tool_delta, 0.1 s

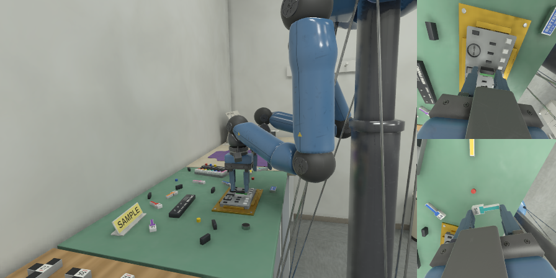R 220 293 1071, -2 99 10, 99 0 16, 59. L 98 311 876, 0 100 0, 94 0 -33, 39. Base. Camera 1161, -1 15 99, 100 5 0

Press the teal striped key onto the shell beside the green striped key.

R477480498505499455491 L498481489500500488500 B500500500
